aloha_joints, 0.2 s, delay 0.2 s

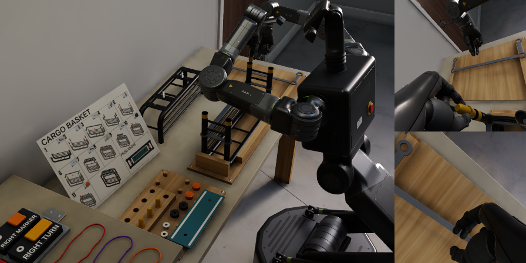R joints 100 57 -85 56 -79 93 -97, 576 -429 102, -9 77 -63, 7 -62 -78, 19, tips 15 30 124, 24 64 126, 6 64 125, -10 41 66, -21 39 59. L joints 105 3 -62 94 73 -88 34, 457 -141 280, 0 0 -100, -60 80 0, 5, tips 16 -32 124, 16 -58 126, 7 -45 63, -10 -43 56, -22 -41 51. Torso joints 152. Base. Camera -332 1403 1180, 45 -66 -60, -83 -56 0
[1.836, 0.050, -1.087, 1.636, 1.271, -1.528, 0.600, 0.05, 0.016, -0.032, 0.124, 0.016, -0.058, 0.126, 0.007, -0.045, 0.063, -0.010, -0.043, 0.056, -0.022, -0.041, 0.051, 1.740, 0.993, -1.487, 0.972, -1.375, 1.626, -1.699, 0.20, 0.015, 0.030, 0.124, 0.024, 0.064, 0.126, 0.006, 0.064, 0.125, -0.010, 0.041, 0.066, -0.021, 0.039, 0.059, 0.152, 0.000, 0.000, 0.000]

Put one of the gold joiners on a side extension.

[1.782, 0.074, -1.122, 1.694, 1.206, -1.486, 0.617, 0.00, 0.018, -0.045, 0.120, 0.018, -0.045, 0.121, 0.007, -0.045, 0.062, -0.010, -0.043, 0.055, -0.022, -0.041, 0.051, 1.739, 0.993, -1.487, 0.972, -1.375, 1.626, -1.699, 0.20, 0.015, 0.030, 0.124, 0.024, 0.064, 0.126, 0.006, 0.064, 0.125, -0.010, 0.041, 0.066, -0.022, 0.040, 0.059, 0.152, 0.000, 0.000, 0.000]
